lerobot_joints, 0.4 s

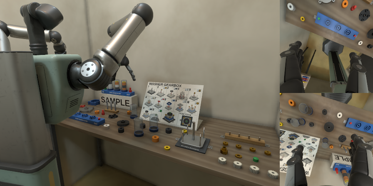R joints 149 34 -128 110 -75 44 65, 471 -209 1147, 0 -1 -100, 0 100 -1, 126, tips 0 -75 145, 23 74 147, 0 74 147, -23 74 147. L joints 151 36 -127 118 -72 43 -107, 440 213 1132, 0 -1 -100, 0 -100 1, 126, tips 0 76 145, 23 -74 147, 0 -74 147, -23 -74 147. Torso joints 702. Base. Camera -540 -564 1291, 95 23 -22, 23 -97 -3
{"right_j1.pos": 149.4, "right_j2.pos": 33.9, "right_j3.pos": -128.5, "right_j4.pos": 110.1, "right_j5.pos": -74.9, "right_j6.pos": 43.7, "right_j7.pos": 65.3, "right_grip.pos": 100, "right_thumb_x.pos": 0.0, "right_thumb_y.pos": -75.3, "right_thumb_z.pos": 145.1, "right_index_x.pos": 23.0, "right_index_y.pos": 73.6, "right_index_z.pos": 146.7, "right_middle_x.pos": 0.0, "right_middle_y.pos": 73.6, "right_middle_z.pos": 146.7, "right_ring_x.pos": -23.0, "right_ring_y.pos": 73.6, "right_ring_z.pos": 146.7, "left_j1.pos": 151.0, "left_j2.pos": 36.1, "left_j3.pos": -126.8, "left_j4.pos": 118.0, "left_j5.pos": -72.1, "left_j6.pos": 43.0, "left_j7.pos": -107.1, "left_grip.pos": 100, "left_thumb_x.pos": 0.0, "left_thumb_y.pos": 75.7, "left_thumb_z.pos": 144.9, "left_index_x.pos": 23.0, "left_index_y.pos": -74.0, "left_index_z.pos": 146.6, "left_middle_x.pos": 0.0, "left_middle_y.pos": -74.0, "left_middle_z.pos": 146.6, "left_ring_x.pos": -23.0, "left_ring_y.pos": -74.0, "left_ring_z.pos": 146.6, "t1.pos": 701.6, "forward.pos": 0.0, "left.pos": 0.0, "turn_left.pos": 0.0}

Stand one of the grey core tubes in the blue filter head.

{"right_j1.pos": 149.5, "right_j2.pos": 33.8, "right_j3.pos": -128.1, "right_j4.pos": 110.3, "right_j5.pos": -74.9, "right_j6.pos": 43.8, "right_j7.pos": 65.9, "right_grip.pos": 100, "right_thumb_x.pos": 0.0, "right_thumb_y.pos": -75.3, "right_thumb_z.pos": 145.1, "right_index_x.pos": 23.0, "right_index_y.pos": 73.6, "right_index_z.pos": 146.8, "right_middle_x.pos": 0.0, "right_middle_y.pos": 73.6, "right_middle_z.pos": 146.8, "right_ring_x.pos": -23.0, "right_ring_y.pos": 73.6, "right_ring_z.pos": 146.8, "left_j1.pos": 151.3, "left_j2.pos": 36.6, "left_j3.pos": -127.0, "left_j4.pos": 118.4, "left_j5.pos": -72.2, "left_j6.pos": 42.9, "left_j7.pos": -107.3, "left_grip.pos": 100, "left_thumb_x.pos": 0.0, "left_thumb_y.pos": 75.7, "left_thumb_z.pos": 144.9, "left_index_x.pos": 23.0, "left_index_y.pos": -74.0, "left_index_z.pos": 146.6, "left_middle_x.pos": 0.0, "left_middle_y.pos": -74.0, "left_middle_z.pos": 146.6, "left_ring_x.pos": -23.0, "left_ring_y.pos": -74.0, "left_ring_z.pos": 146.6, "t1.pos": 701.6, "forward.pos": 11.7, "left.pos": -82.0, "turn_left.pos": -7.1}
